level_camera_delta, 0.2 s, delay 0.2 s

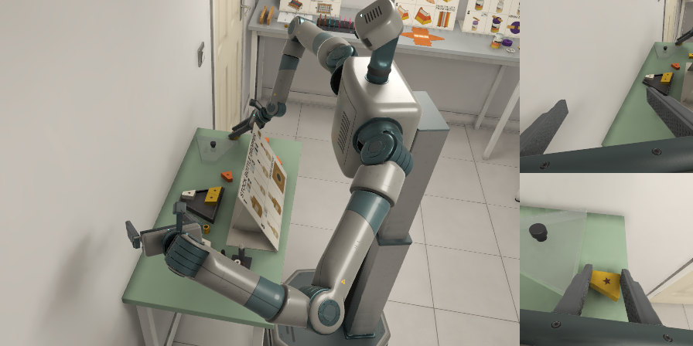R -58 1318 1719, -72 68 17, 24 0 97, 46. L -217 891 783, -41 48 78, 91 12 40, 128. Base. Camera 1350, 3 67 74, 100 -5 0

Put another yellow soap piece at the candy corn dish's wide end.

R495474485498506493494 L500500500500500500500 B500500500
